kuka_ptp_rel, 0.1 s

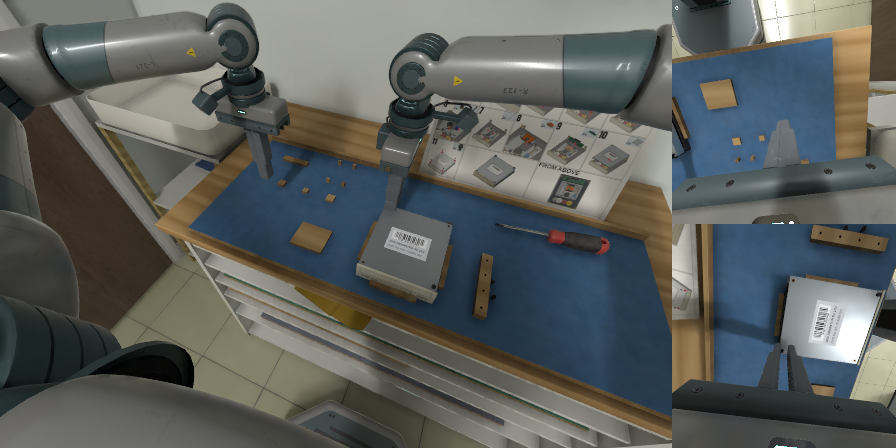R joints 102 4 -101 90 -78 80 -6, 562 91 77, -1 0 -100, -100 1 1, 13. L joints 99 64 -93 117 -85 92 -128, 522 362 94, 1 -1 -100, 1 100 -1, 0. Torso joints 589. Camera 127 33 510, 59 25 -77, 39 -92 0

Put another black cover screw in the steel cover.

R: PTP_REL {A1 0.47, A2 2.87, A3 -0.31, A4 3.66, A5 -0.21, A6 -0.37, A7 0.70}
R: GRIP(16.8)
L: GRIP(1.0)
